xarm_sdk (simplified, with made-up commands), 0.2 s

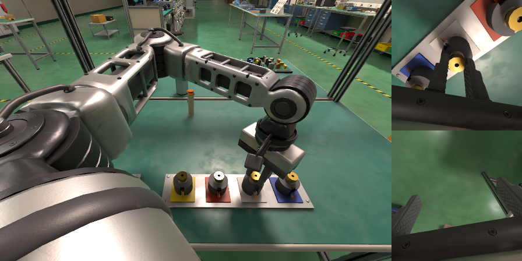R 250 -420 282, 0 1 -100, 20 98 1, 110. L 350 130 69, 0 0 -100, 9 100 0, 23. Base. Head 49 41. Camera 96 63 405, 50 56 -66, 75 -66 0
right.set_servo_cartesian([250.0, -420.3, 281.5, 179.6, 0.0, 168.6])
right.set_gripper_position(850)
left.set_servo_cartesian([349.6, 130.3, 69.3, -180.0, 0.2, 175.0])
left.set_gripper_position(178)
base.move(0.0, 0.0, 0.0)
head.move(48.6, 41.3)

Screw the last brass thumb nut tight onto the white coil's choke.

right.set_servo_cartesian([249.9, -420.3, 281.7, 179.6, 0.0, 168.6])
left.set_servo_cartesian([348.9, 131.1, 69.4, -180.2, -0.2, 147.0])
left.set_gripper_position(101)
base.move(0.0, 0.1, 0.0)
